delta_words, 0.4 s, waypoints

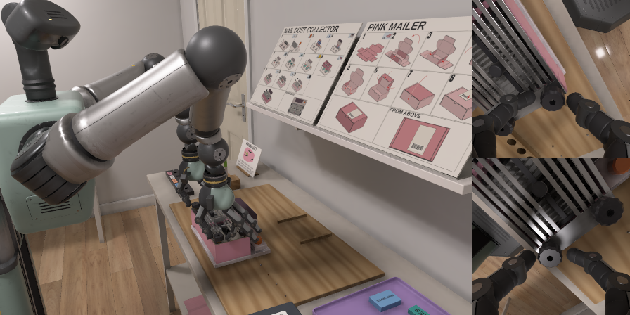R -68 505 855, 0 100 1, 97 0 -25, 33, tips 0 -26 145, 23 102 129, 0 24 147, -23 102 129. L -149 506 1056, 0 100 0, -97 0 26, 33, tips 0 26 145, 23 -103 129, 0 -25 146, -23 -98 133. Base. Camera 614, -1 32 95, 100 4 0

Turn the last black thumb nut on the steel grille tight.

R down 1 away 1 tipaway 0 close 5t500504500i500500500m500495500r500500500 L right 0 close 4t500496500i500500500m500503500r500495495
